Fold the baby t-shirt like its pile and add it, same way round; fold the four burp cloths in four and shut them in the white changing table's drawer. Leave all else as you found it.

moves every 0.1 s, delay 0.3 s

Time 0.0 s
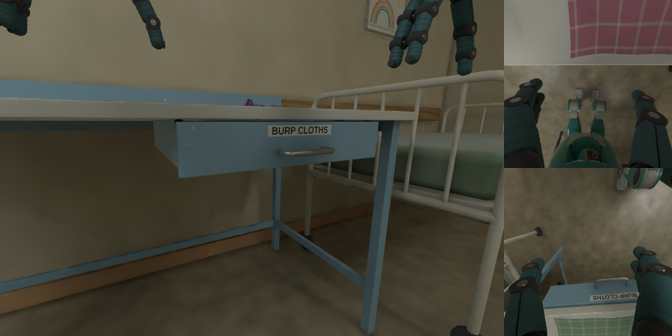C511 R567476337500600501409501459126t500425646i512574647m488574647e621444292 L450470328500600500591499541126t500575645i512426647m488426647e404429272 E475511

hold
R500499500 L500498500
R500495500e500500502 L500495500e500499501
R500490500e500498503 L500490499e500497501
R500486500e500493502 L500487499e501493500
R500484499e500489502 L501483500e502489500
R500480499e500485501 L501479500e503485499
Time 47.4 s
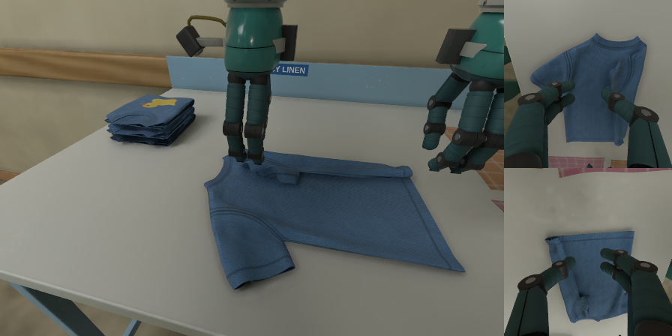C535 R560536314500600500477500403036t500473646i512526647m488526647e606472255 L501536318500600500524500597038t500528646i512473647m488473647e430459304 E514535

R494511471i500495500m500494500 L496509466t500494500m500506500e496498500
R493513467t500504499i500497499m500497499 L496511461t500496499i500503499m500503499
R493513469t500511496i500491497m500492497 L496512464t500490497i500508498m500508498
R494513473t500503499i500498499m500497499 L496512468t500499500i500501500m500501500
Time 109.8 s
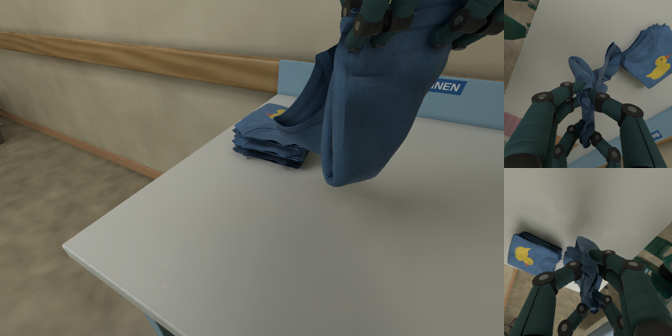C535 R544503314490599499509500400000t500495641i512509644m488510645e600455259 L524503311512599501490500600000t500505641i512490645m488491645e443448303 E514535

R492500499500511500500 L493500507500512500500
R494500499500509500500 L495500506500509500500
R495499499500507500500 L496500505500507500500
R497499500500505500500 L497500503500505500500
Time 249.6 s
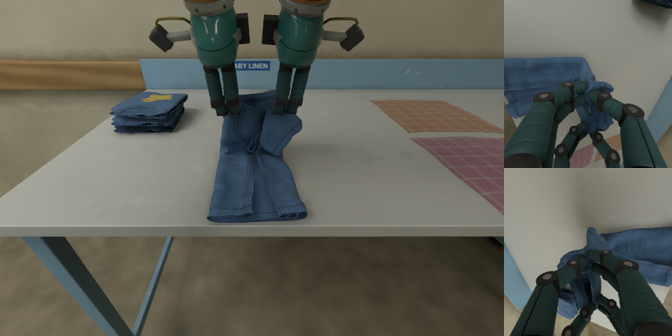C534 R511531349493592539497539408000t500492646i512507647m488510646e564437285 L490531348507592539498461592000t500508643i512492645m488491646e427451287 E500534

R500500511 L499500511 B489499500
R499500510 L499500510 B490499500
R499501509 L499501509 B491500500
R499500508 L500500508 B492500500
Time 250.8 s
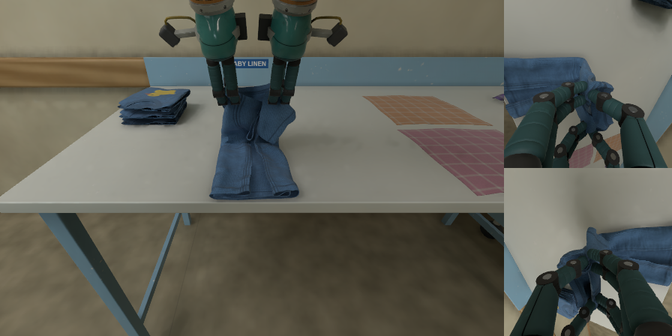C534 R511531360493592539496539408000t500492646i512507647m488510646e560446287 L489531359507592539498461592000t500508643i512492645m488491646e432456289 E500534

hold
hold
hold
hold
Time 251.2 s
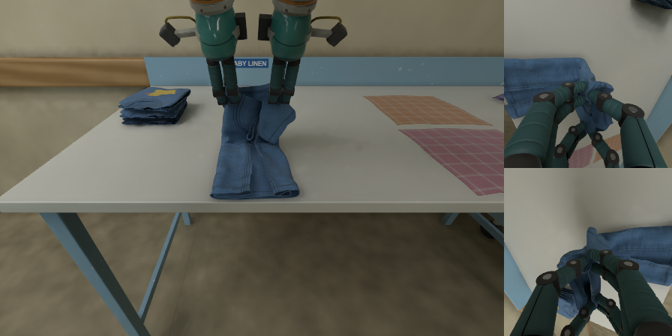C534 R511531361493592539496539408000t500492646i512507647m488510646e560446287 L489531360507592539498461592000t500508643i512492645m488491646e432456288 E500534

hold
R500505489502500500500 L500505488502500500500
R501510477504500500500 L500510477504500500500
R501511471504500500500 L499511471504499500500t500491496
R501511470504501500500 L500512470504499500500
R501513471504501500500 L500514472504499500500
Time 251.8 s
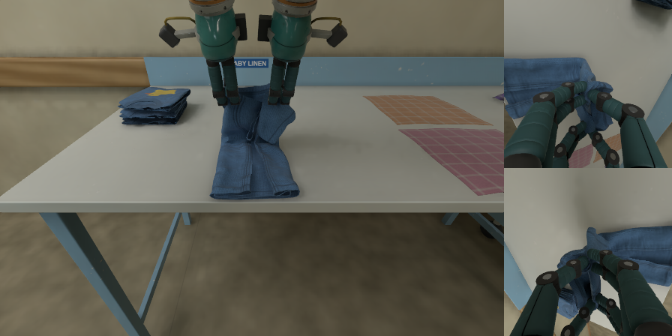C534 R510532359493591540497540409000t500492646i512507647m488510646e561444287 L489532358507591540498460592000t500508643i512492645m488491646e431455288 E500534

R501515473504500500500e505499500 L500515474504500500500
R500516476503500500500e508507502 L500515476503500500500
R501517479502501500500 L501517478502500500500
R501516481502500500500 L501517480502500500500
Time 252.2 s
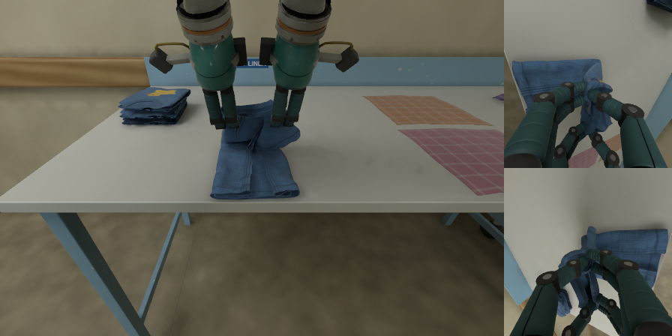C534 R511537346493588546496546411000t500492646i512507647m488510646e561437285 L489537345507589546497454589000t500508643i512492645m488491646e426454287 E500534

R500519482502500500500 L500519481502500500500
R500518484502500500500 L500517484502500500500
R500516487502500500500 L500516487502499500500e502509501
R500514490 L501514490
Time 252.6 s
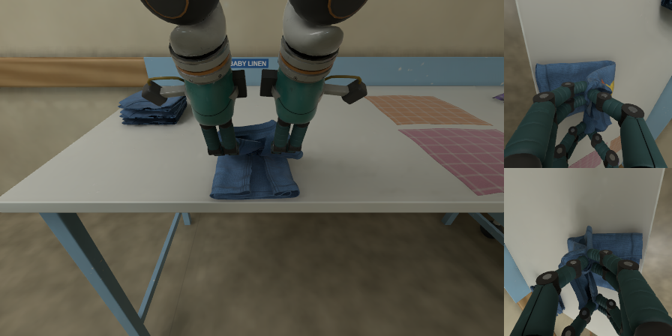C534 R511544336493587550496549413000t500492646i512507647m488510646e563440286 L489544336507587550497450587000t500508643i512492645m488491646e424457287 E500534

R500512492501500500500 L500513492
R500510494e497506501 L499511494
R500508495e496504501 L500509495
R500504497e498503501
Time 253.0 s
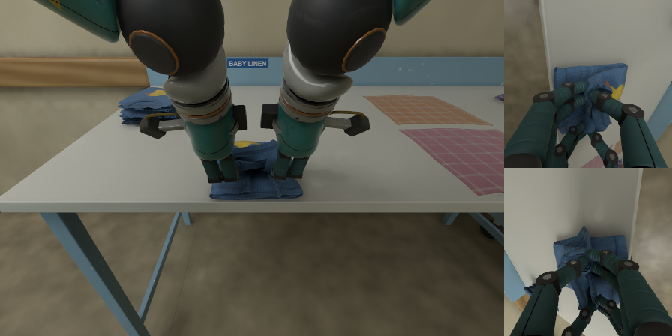C534 R511551330493585552496552414000t500492646i512507647m488510646e564446287 L490551330506585552496448585000t500508643i512492645m488491646e424461288 E500534

hold
hold
R500500501 L500500500
hold
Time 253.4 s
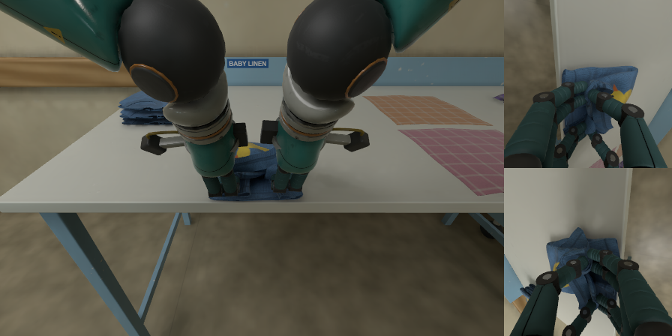C534 R511555328493585552496552415000t500492646i512507647m488510646e563448288 L489555328506585552496448585000t500508643i512492645m488491646e425464288 E500534

hold
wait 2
R500500503 L500500499
R500501506 L500501498
R500501508 L500501498
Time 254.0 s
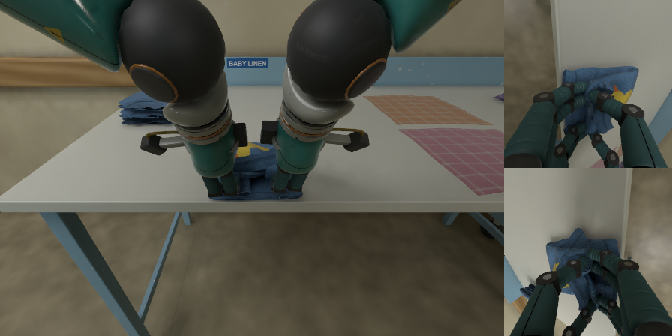C534 R511554328493585552496552415000t500492646i512507647m488510646e563448288 L489555328506585552496448585000t500508643i512492645m488491646e425464288 E500534

R500501507i500484492m500486494 L500501498
R500500504t500515492i500489495m500490496 Lt500495498i500504498m500504498
R500499502t500505496i500497497m500495498 L500499499t500503501i500498500m500498500
R500498501t500491499i500510499m500506500 L500498500t500510502i500492501m500492501
